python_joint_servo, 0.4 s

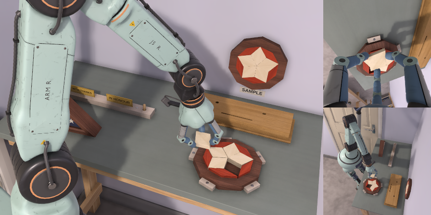R joints 22 -2 130 11 26 -7, 359 -140 974, 27 -8 -96, 88 -38 28, 44, tips 0 -31 146, 26 15 146, -26 15 146. Torso joints 235. Base. Camera -283 -524 1621, 62 51 -59, 64 -77 1
arm.servo_j([0.381, -0.027, 2.276, 0.188, 0.456, -0.122])
arm.gripper.move(0.044)
arm.move_thumb(0.000, -0.031, 0.146)
arm.move_index(0.026, 0.015, 0.146)
arm.move_middle(-0.026, 0.015, 0.146)
torso.move(0.235)
base.move(0.000, 0.000, 0.000)

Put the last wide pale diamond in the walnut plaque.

arm.servo_j([0.502, 0.182, 1.985, 0.126, 0.767, -0.002])
arm.gripper.move(0.029)
arm.move_thumb(0.000, -0.025, 0.145)
arm.move_index(0.022, 0.011, 0.145)
arm.move_middle(-0.021, 0.011, 0.144)
